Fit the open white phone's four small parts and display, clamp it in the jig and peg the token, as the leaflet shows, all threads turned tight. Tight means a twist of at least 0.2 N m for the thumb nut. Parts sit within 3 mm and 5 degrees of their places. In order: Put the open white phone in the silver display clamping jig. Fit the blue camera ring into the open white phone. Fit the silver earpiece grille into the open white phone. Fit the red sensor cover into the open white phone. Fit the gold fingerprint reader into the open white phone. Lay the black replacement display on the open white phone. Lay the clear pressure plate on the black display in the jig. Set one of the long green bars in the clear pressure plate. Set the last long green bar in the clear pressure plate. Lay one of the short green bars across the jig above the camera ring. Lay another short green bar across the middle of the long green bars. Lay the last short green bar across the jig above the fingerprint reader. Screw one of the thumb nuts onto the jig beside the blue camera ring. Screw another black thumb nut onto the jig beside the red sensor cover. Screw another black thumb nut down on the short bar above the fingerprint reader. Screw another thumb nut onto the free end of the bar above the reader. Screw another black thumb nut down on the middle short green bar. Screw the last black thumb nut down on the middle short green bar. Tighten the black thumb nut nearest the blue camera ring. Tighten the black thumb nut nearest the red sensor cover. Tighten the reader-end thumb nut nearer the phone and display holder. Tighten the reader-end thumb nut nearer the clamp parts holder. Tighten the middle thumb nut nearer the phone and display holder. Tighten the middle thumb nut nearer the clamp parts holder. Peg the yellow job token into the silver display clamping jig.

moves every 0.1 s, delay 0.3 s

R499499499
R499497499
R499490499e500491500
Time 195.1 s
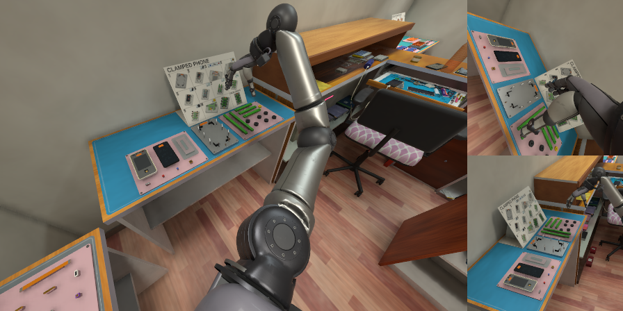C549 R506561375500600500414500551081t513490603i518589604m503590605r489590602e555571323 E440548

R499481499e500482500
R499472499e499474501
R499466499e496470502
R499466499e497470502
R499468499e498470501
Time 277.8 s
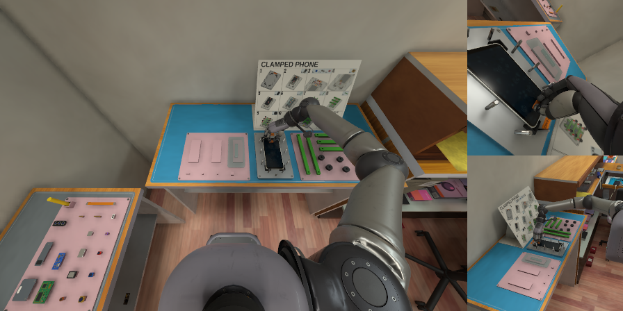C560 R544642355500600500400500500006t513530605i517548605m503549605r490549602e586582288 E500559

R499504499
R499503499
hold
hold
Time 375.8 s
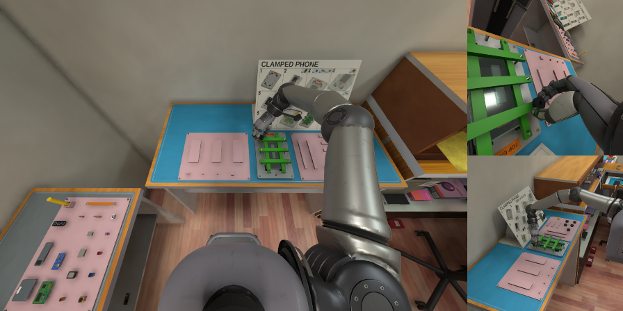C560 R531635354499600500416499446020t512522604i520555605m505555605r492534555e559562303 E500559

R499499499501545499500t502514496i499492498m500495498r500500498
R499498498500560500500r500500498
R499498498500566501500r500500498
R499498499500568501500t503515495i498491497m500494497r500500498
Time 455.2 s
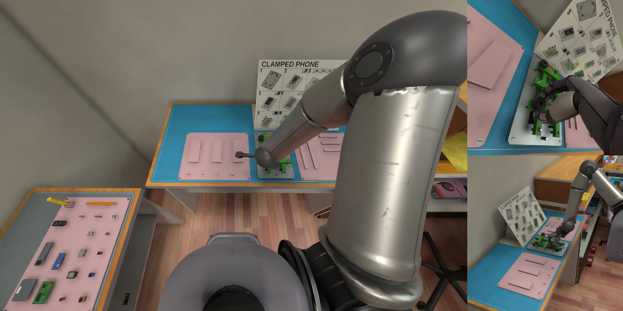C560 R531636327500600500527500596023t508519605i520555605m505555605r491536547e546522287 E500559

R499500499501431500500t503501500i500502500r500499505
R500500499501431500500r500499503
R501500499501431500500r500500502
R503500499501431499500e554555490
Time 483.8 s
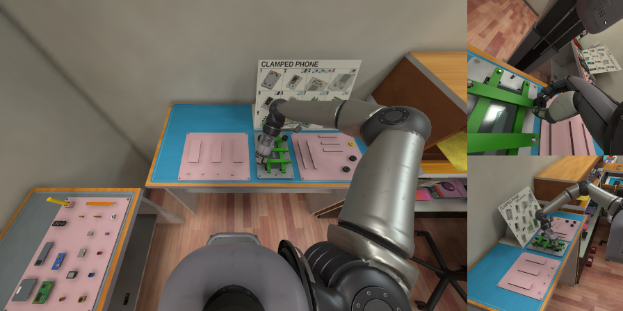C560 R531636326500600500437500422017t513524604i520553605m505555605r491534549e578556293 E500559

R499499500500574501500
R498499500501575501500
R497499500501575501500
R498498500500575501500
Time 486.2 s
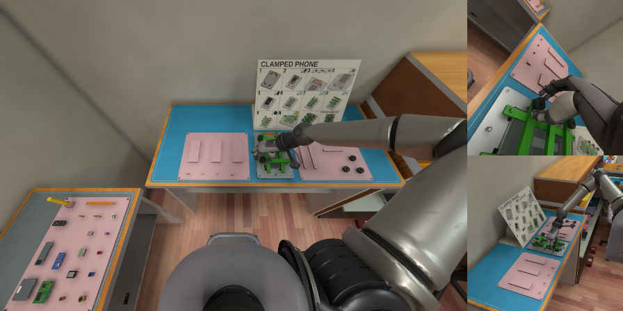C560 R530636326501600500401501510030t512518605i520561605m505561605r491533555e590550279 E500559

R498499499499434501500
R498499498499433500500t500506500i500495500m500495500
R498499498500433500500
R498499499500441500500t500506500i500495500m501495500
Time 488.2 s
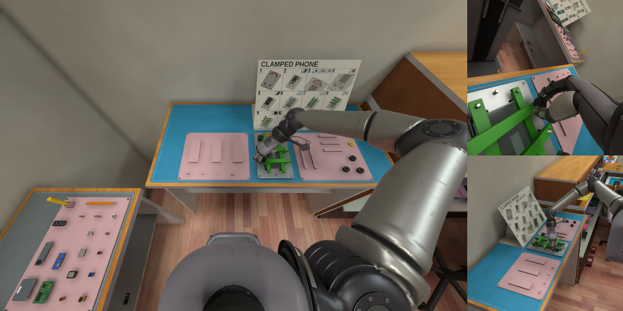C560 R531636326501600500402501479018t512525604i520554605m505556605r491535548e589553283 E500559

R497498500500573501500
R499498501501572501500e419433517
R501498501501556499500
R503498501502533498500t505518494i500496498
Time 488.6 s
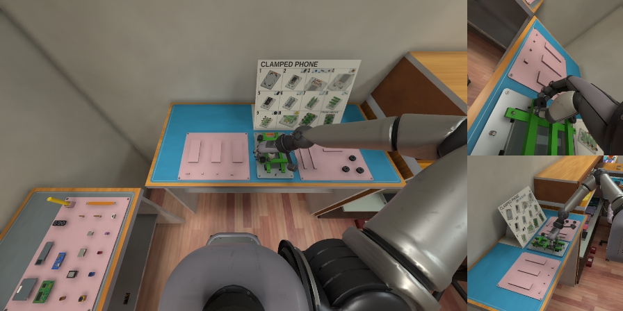C559 R529636326500600499417501556017t511524604i520552605m505555605r491536547e583538279 E500559

hold
hold
R501499500500501500500
Rt500516495i498492498
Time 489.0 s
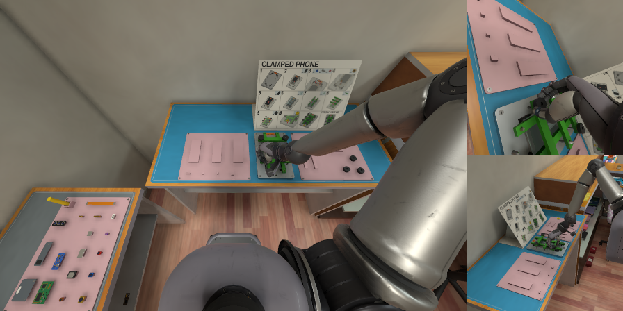C560 R531636326500600500453500588017t513525604i520554605m505555605r491536547e567526283 E500559

Rt499509497i499495499m500495498
Rt500502500i500499500m500499500
Rt500499500i500501500m500501500
Rt500498500i500503500m500502500
R499496500t500497500i500504500m500503500
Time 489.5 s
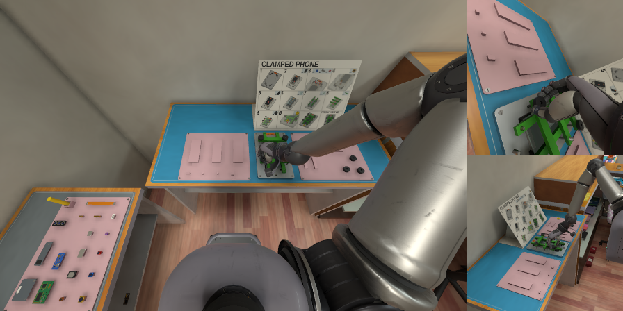C560 R531636326500600500454500589020t515524604i521556605m505557606r491536547e566526283 E500559

R499491500t499494500i500505500m500505500r500499501
R502483500500499500500t499494500r500499504
R510473498500497500500t498496500i499502500r500499504
R524470498500494500500t499497500i499502500r500499505
R543477497500490499500r500499504
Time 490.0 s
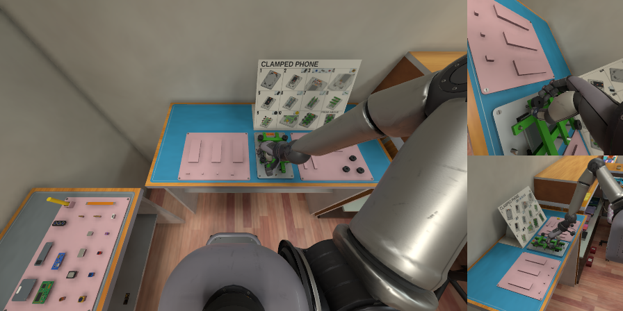C560 R531633326500600500453500588031t514518604i521561605m505562606r491535549e566524281 E500559

R558487496500486499500t499499500i500501500r500499504
R568495495500484500500
R571499494500483500500
R571501494500483500500
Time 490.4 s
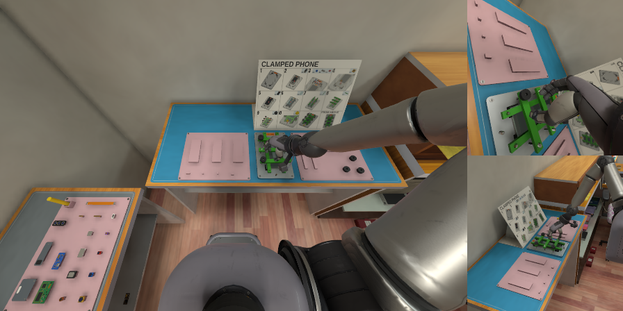C559 R543626326500600500445500584034t513516604i520563605m505562606r491534554e580523269 E500559

R570501493500483499500e542545457
R570501493499483499500e525532472
R570501494499483499500e513520486
R570500494499483500500e506513497
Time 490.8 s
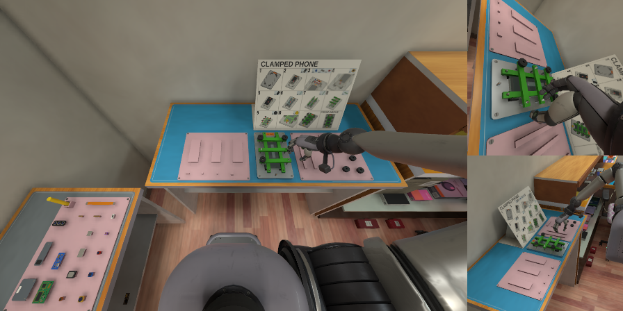C559 R565626324500600501430499572034t512516604i520563605m505562606r491534555e600538252 E500559

R570499495500482500500e503510506
R571499495500482500500e501510515
R569501496500483499500e502516519
R564505496500484499500e503524521
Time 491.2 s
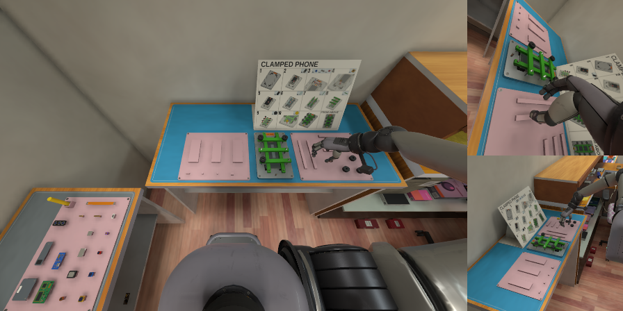C559 R589626322500600500418500557034t512516604i520563605m505562606r491534555e603544248 E500559

R556511496500486499500
R543519496500490500500
R530525497500493500500
R518530498
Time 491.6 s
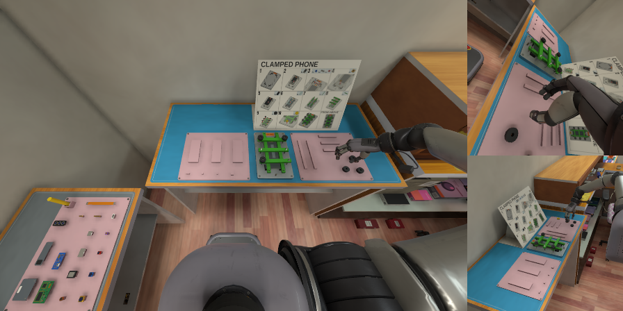C559 R610628321500600500409500541034t512516604i520563605m505562606r491534555e604551255 E500559

R509531499500497499500
R504528499
R501521499
R500512499
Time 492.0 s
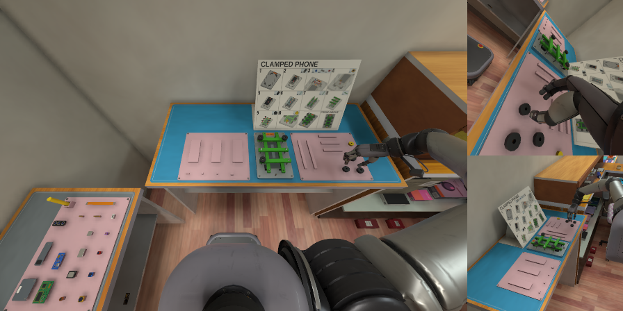C560 R618637320499600500406500535034t512516604i520563605m505562606r491534555e604559261 E500559

R499505499
hold
hold
hold
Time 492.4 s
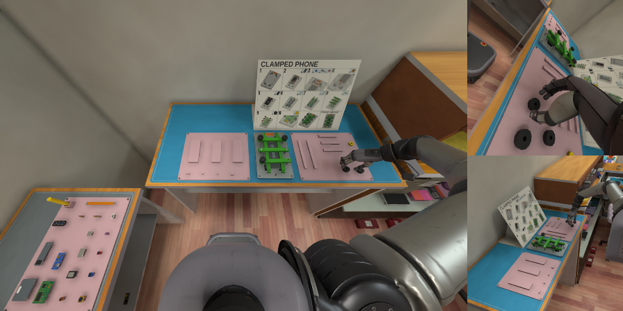C560 R619642320500600500406500534034t512516604i520563605m505562606r491534555e603562264 E500559

hold
R499504500
R499508500
R498511500
R498511500t500504500i500496500m500495500
R498508500t500505500i500495500m500494500
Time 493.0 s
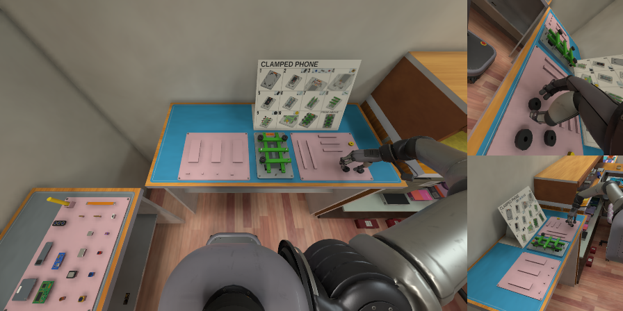C559 R619644320500600500406500534034t512516604i520563605m505562606r491534555e603563264 E500559

R499504499500501500500t500505500i500495500m500494500
Rt500504500i500495500m500494500
Rt500504500i500495500m500494500
Rt500502500i500495500m500499500
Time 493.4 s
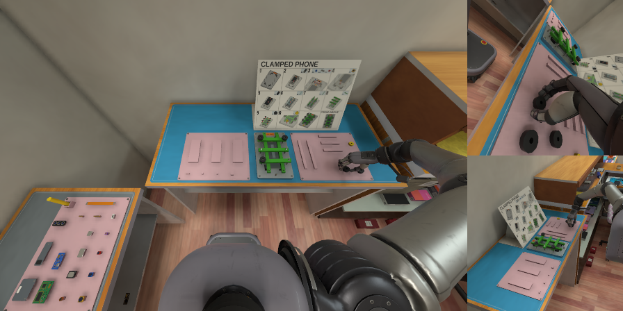C560 R619647320500600500406500535025t513520604i520558605m505557606r491534555e603565265 E500559

Rt500499500i500494500m500500499
R499495500t500506499i499498499m500496498
R499491500t501512497i499496498m500493497r500500498
R498487500t501511498i499498499m500495499
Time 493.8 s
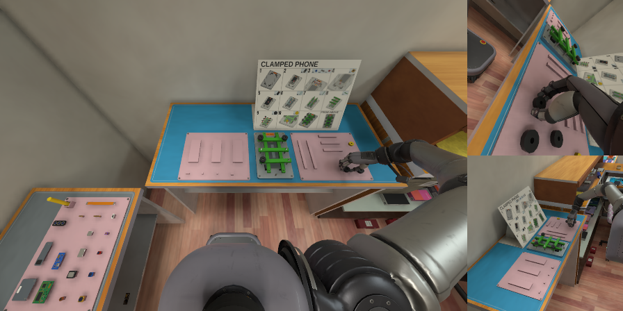C559 R619647320500600500406500535021t512520605i520554606m505555606r491534555e603565265 E500559

R498486499t501511498i499496499r500500497
R499489499t501511497m500495498
Ri499495498r500500498
Ri499494498m499494497r500500498
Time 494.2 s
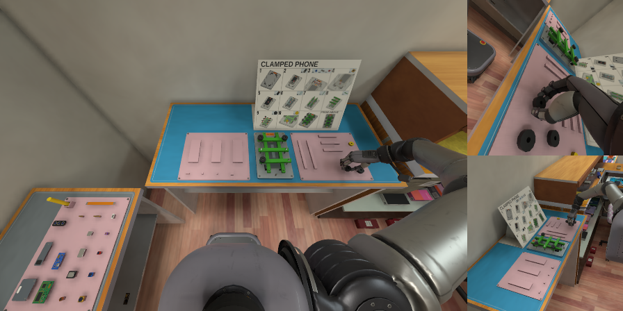C560 R619643320500600500406500535019t513523605i520554606m505554606r491534553e603563264 E500559

Rr500500498
Rt501511497m500494498r500500498
Rr500501498
Rt500512497r500501498
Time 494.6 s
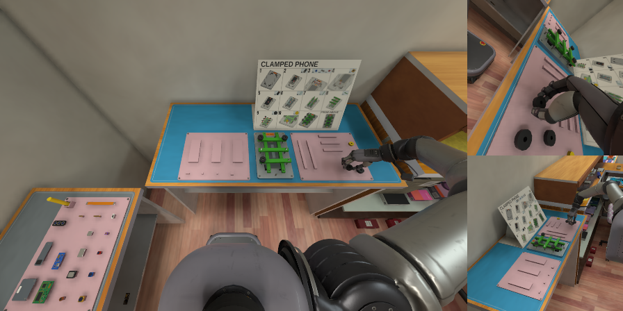C560 R619642320500600500406500535019t513522604i520554605m505553605r491534551e604562263 E500559

hold
R498499500r500501499
Rr500501499
Rt500513497m499493498
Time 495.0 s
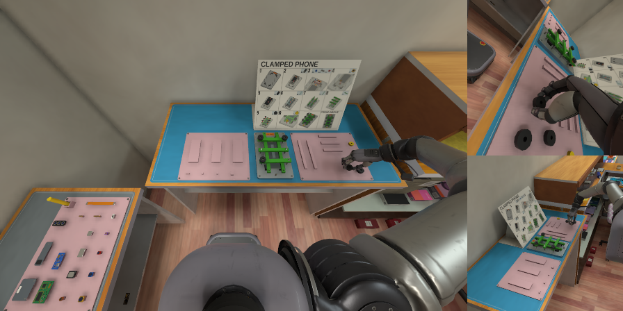C560 R619642320500600500406500535019t513523604i520554605m506553605r491535548e604562263 E500559

hold
Ri500494498r500501499
Rt501514496m500493497
hold
R499496500
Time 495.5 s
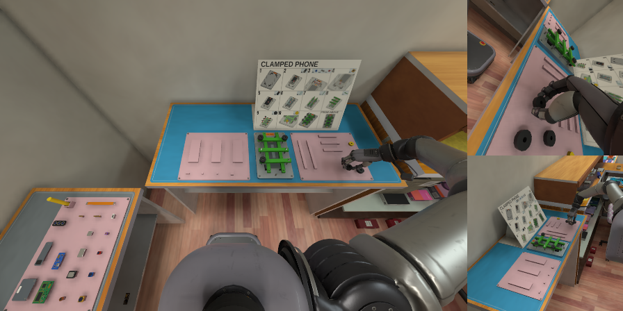C560 R619642320500600500406500535018t513523604i520554605m505553606r491536547e604562263 E500559

R499490500
R497479500500499500500
R494467499500498500500
R486459500501495500500
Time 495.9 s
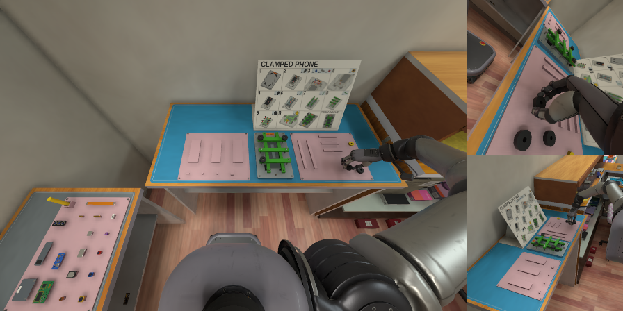C560 R619642320500600500406500535018t513523604i521554605m505553605r491536547e604562263 E500559

R474457501501492500500
R460464503501487500500
R446475504501483500500
R436486505501480500500
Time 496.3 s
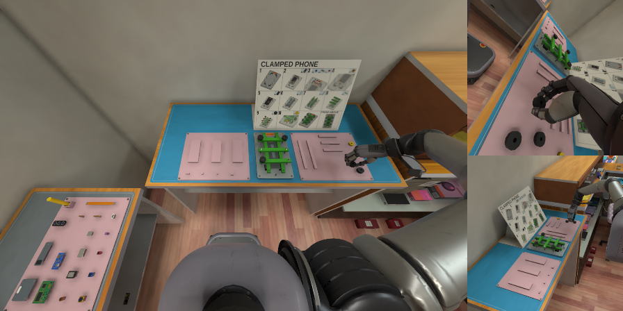C560 R616632321500600500405500532018t513523604i521554605m505553605r491536547e604556259 E500559

R431494505501478500500
R430497506501478500500
R429499505501477500500
R429499506502477500500
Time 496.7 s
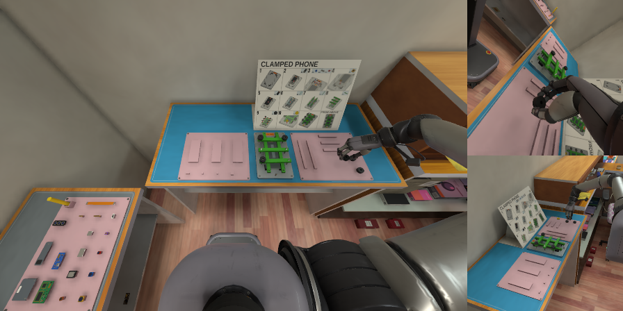C559 R600624322500600502401500514018t513523604i521554605m505553605r491536547e602548259 E500559

R429500505502477501500
R434501505502479501500
R443505504501482501500
R456510503501486501500
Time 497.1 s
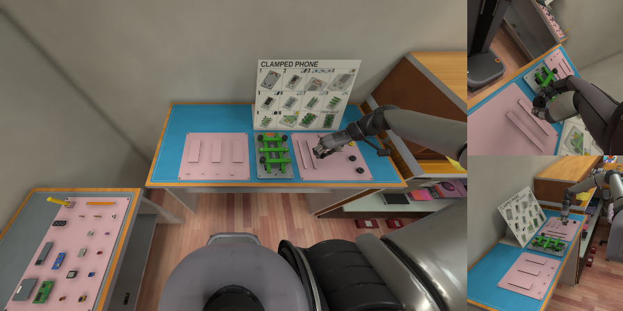C560 R577624324500600503401500488018t513523604i521554605m505553605r491536547e597544266 E500559

R471517502501491500500
R484521501
R493521500500498500500
R497517499
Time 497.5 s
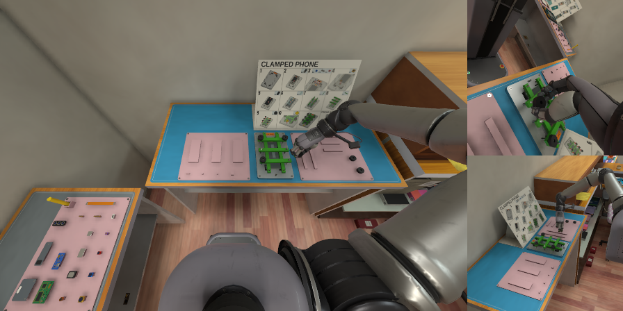C560 R560626326499600504405500469018t513523604i521554605m505553605r491536547e592543274 E500559

hold
hold
hold
hold
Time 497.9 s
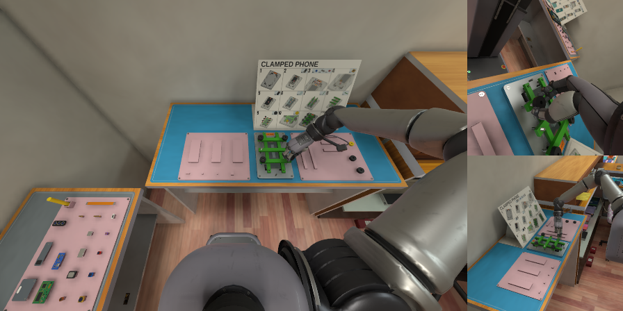C560 R557633326498600504406500466018t513523604i521554605m505553605r491536547e591546277 E500559

R499500500
R499501500
hold
R499500500
hold
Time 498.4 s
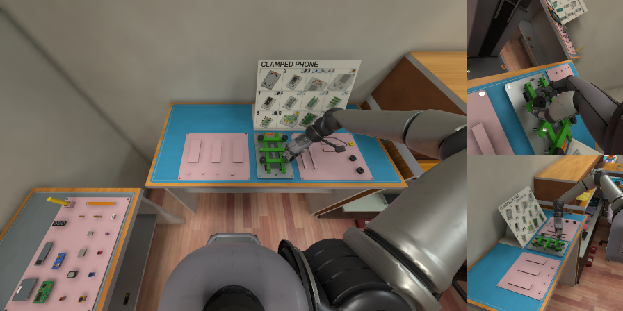C560 R557633326498600504406500466018t513523604i521554605m505553605r491536547e591546277 E500559

hold
R499500500m500492496
R500501500
R500502500
R499504499
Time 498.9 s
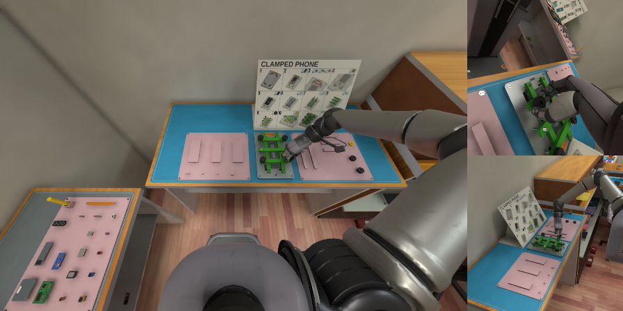C560 R557634326498600504406500466018t513523604i521554605m505553605r491536547e591546277 E500559

R499505499
R499505499
hold
R499501500
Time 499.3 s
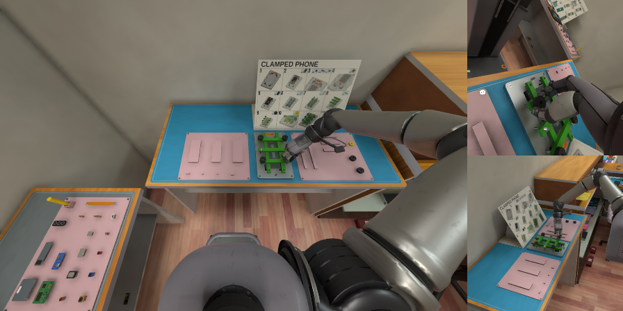C560 R557635326498600504406500466018t513523604i521554605m505552605r491536547e591547278 E500559

hold
hold
hold
hold
hold
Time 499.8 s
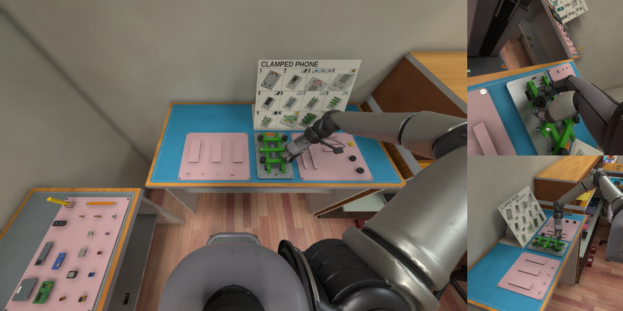C560 R557636327498600504406500466018t513523604i521554605m505553605r491536547e591547278 E500559

R500501500
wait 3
R500500499500523501500t500516495i498493498m499491496
R500500499500545502500i498492498
R499500499499564503500
R499500500499571504500t501516495
R499500500499573504500
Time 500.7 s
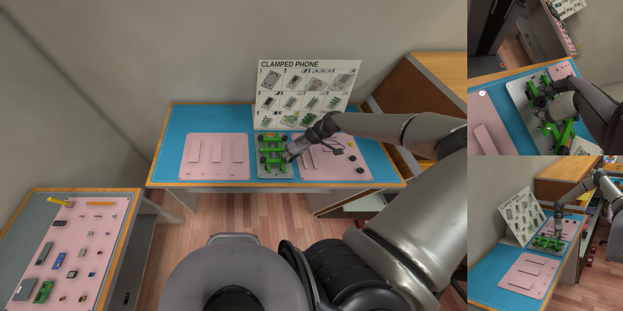C560 R558636326499600504401500484018t513523604i520554605m505553605r491536547e594547274 E500559

R498500500499573504500
R499500500499573504500
R499500500499573503500e486479503
R499500500499573503500
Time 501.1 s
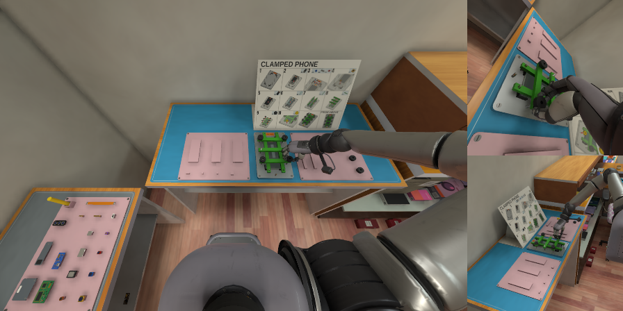C559 R557636327498600504420496560018t512523604i520553605m505552605r491536547e596541264 E500559

R499500500498573502500t504517495i499495499
R499500500498573502500e479497531
R499500500498569502500t503513497i499496499m500494498
R499499499497550500500t500505499i500498499m500498499
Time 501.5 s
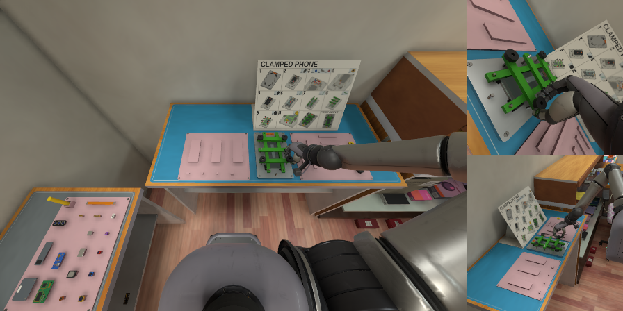C559 R557636327497600504489496599018t511522604i520553605m505552605r491536547e591535267 E500559

R499498499496524498500t499499500i500500499m500501500
R499498500496490497500t499498500i500502500m500502500
R499498500498461498500t500497500i500503500m500503500
R499498499499442499500t500496500i500504500m500504500
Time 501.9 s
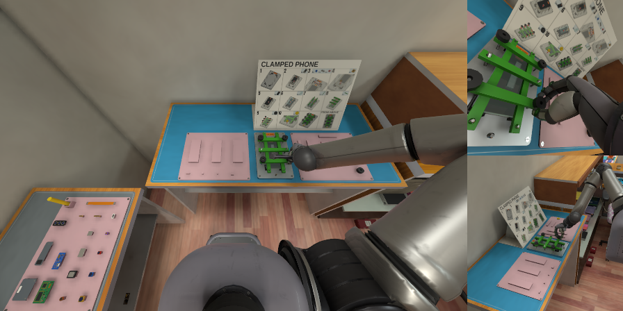C560 R558636326499600502549499587020t511521604i520554605m505553605r491536547e585534276 E500559

R499499499500434500500
R499500499500432500500t501499500i500503500m500504500r500499503
R499500499500431500500i500502500r500498505
R499500498500431500500i500502500r500498506
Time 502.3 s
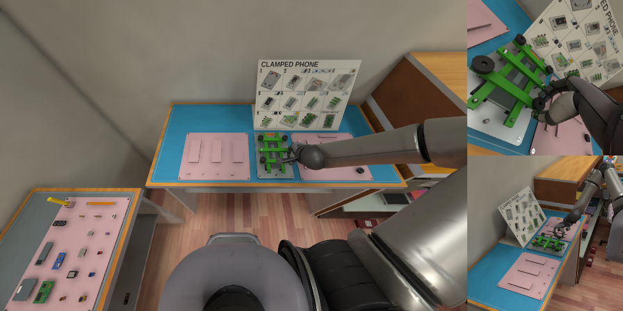C559 R557636327500600500500500600028t511517604i520558605m505557605r491536547e588533269 E500559

R500500497500431500500t501501500r500499505e508516505
R500500497499431499500r500499504
R500499498500431500500
R499499499499432500500
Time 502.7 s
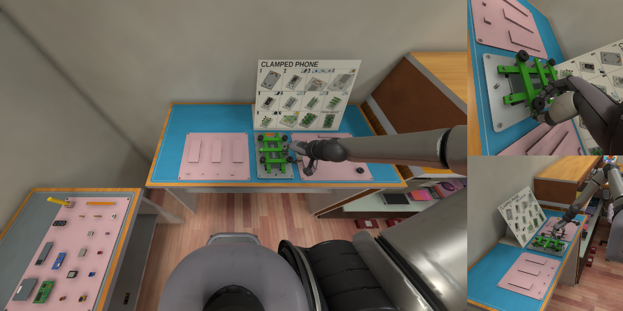C559 R557636327500600501424500564030t512518604i520560605m505560605r491534553e593536266 E500559

R499499499499432500500m501501500
R499499499499432500500
R498499499499431500500
R498499499499432500500
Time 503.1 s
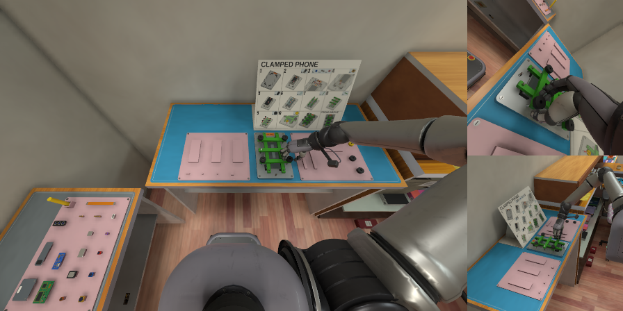C560 R558636327500600501400500503030t512518604i520560605m505560605r491533555e591542275 E500559

R498500498499432500500t501504500i500497500m500496500
R498499498499432500500t501505500i500496500
R499499499499435500500i500496500m500495500
R499499499500453500500t500504500i500496500m500495500
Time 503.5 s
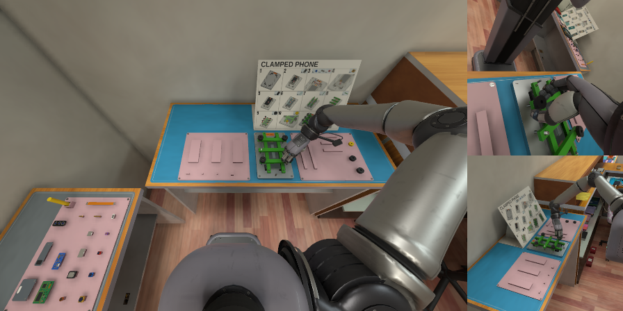C560 R558636326500600500433500426027t512520604i520559605m506559605r491533555e582547287 E500559

R499499499500474500500t500499500i500496500m500498500
R499499499500490500500t500502500i500499500
Rt500508498i499497499m500497499r500501499
Rt501515495i499494498m499494497r500500497
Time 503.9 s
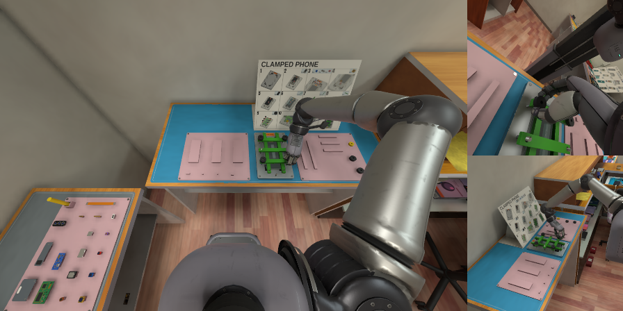C560 R558636326500600500477500403022t513522605i520556605m506556605r491533555e575548293 E500559

Rt501517495i499493498m499493497
R500499499500513500500i499491498m500492497r500500498
R500499499500535500500t501510497i499494498m500494498r500500498
R500499499500556500500r500500498
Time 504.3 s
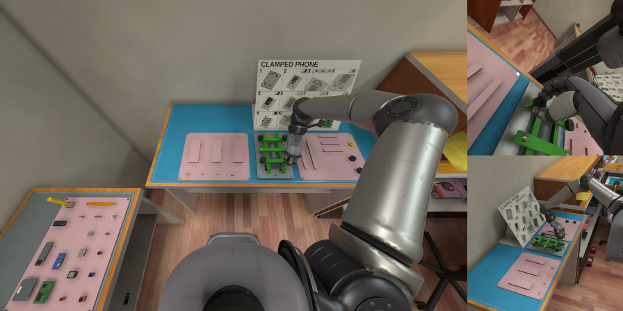C560 R558636326500600500479500402019t513524604i520556605m505555605r491534553e574548293 E500559

R500499499500568500500r500500498
R499499499500573500500t503513497i499494499r500501498
R499499499500575500500t503514496i499493498m500493497r500501498
R499499500500575500500t503515495i499491498m500492497r500501498e531484457
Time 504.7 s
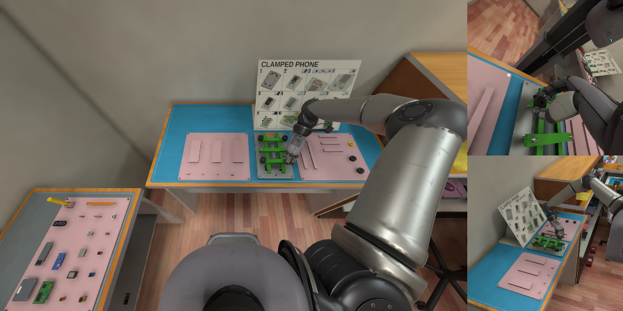C560 R558636326500600500436500424019t512524604i519555605m505555605r491534550e581548288 E500559

R499499500500575501500r500501498
R499498500500575501500
R499498500500575501500r500501499
R499498500500575500500
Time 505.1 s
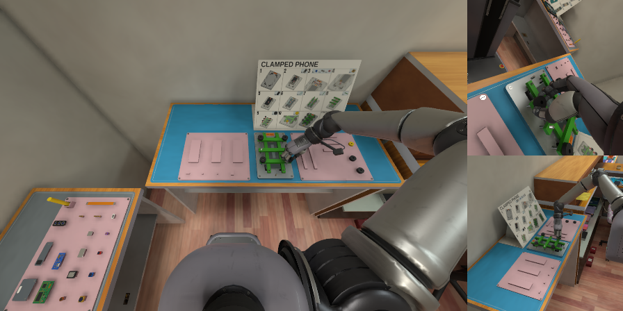C560 R557636326500600500400500496018t512525604i520556605m505555605r491535548e591544276 E500559

R499498500500575500500
R499498500501575499500e490480495
R500498500501575499500t503517495
R500499500500574499500
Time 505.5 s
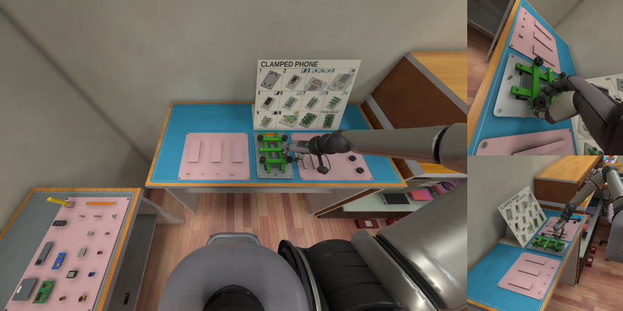C559 R557636326499600499431500572018t512524604i520554605m505554605r491536547e592536267 E500559

R500499500500574499500
R500499499t502509498i500497499m500497499
R500498500500509499500t500499500i500499500m500499500
R500499500500469499500t500498500i500501500m500501500
